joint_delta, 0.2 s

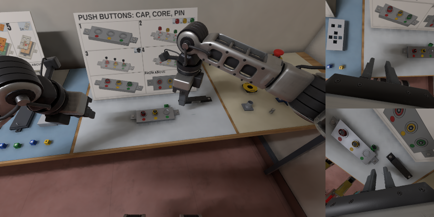R joints 69 20 -70 86 -111 100 -6, 477 -72 66, -1 0 -100, 91 -41 0, 21. L joints 28 52 -29 137 -131 101 49, 385 226 100, 41 -3 -91, -8 -100 0, 31. Torso joints 378. Base. Head 0 50. Camera 117 0 445, 64 0 -77, 0 -100 0

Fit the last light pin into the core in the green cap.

R499480505481487501587504 B500500500
